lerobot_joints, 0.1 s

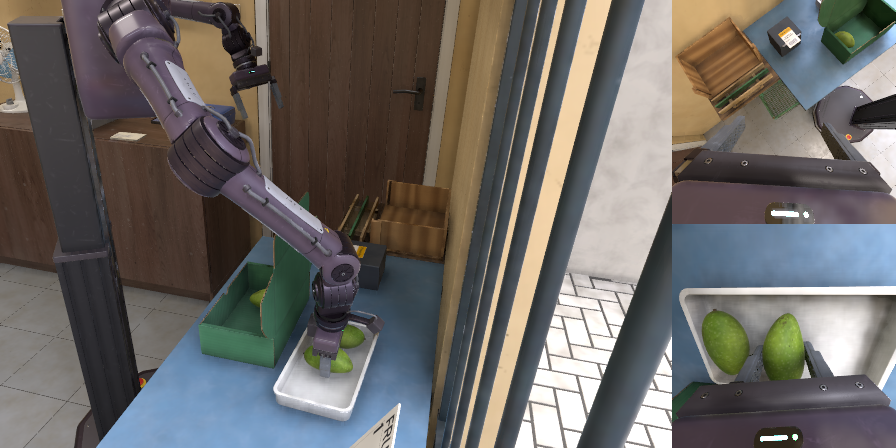R joints 28 62 -71 68 -43 1 118, 367 -428 30, 4 18 -98, -51 -84 -18, 55. L joints 94 99 -101 129 -59 10 46, 383 286 369, 26 -43 -86, -95 -29 -14, 110. Torso joints 908. Base. Camera 95 -1191 767, 30 84 -46, 95 -32 4
{"right_j1.pos": 28.2, "right_j2.pos": 61.9, "right_j3.pos": -71.0, "right_j4.pos": 67.8, "right_j5.pos": -43.2, "right_j6.pos": 1.0, "right_j7.pos": 117.9, "right_grip.pos": 50, "left_j1.pos": 93.8, "left_j2.pos": 98.7, "left_j3.pos": -100.5, "left_j4.pos": 128.9, "left_j5.pos": -58.5, "left_j6.pos": 9.9, "left_j7.pos": 45.9, "left_grip.pos": 100, "t1.pos": 907.8, "forward.pos": 0.0, "left.pos": 0.0, "turn_left.pos": 0.0}

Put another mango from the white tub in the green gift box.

{"right_j1.pos": 27.5, "right_j2.pos": 68.0, "right_j3.pos": -69.3, "right_j4.pos": 74.5, "right_j5.pos": -44.8, "right_j6.pos": 1.3, "right_j7.pos": 119.5, "right_grip.pos": 47, "left_j1.pos": 93.8, "left_j2.pos": 98.9, "left_j3.pos": -100.5, "left_j4.pos": 129.0, "left_j5.pos": -58.5, "left_j6.pos": 9.9, "left_j7.pos": 45.9, "left_grip.pos": 100, "t1.pos": 908.0, "forward.pos": 0.0, "left.pos": 0.2, "turn_left.pos": 0.0}
